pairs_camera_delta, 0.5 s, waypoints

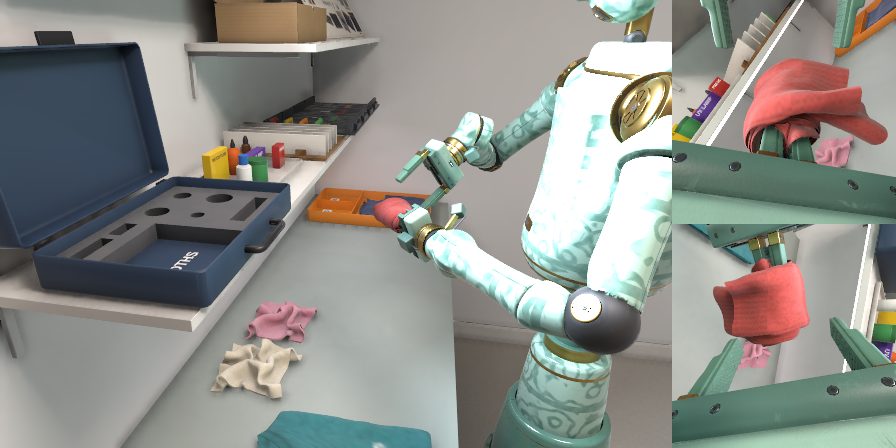R 177 -71 1079, -71 70 -9, -56 -63 -54, 96. L 135 -11 1053, -42 -32 85, 39 78 49, 4. Base. Camera 1606, 0 -92 -38

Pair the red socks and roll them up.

R: position x=-13 y=-6 z=-14 rotation rx=+6.9 ry=+5.4 rz=-12.9 grip=+3 | L: position x=-1 y=+1 z=-1 rotation rx=+0.1 ry=+0.1 rz=-0.2 grip=-4 | base forward=+0 left=+0 turn_left=+0.0
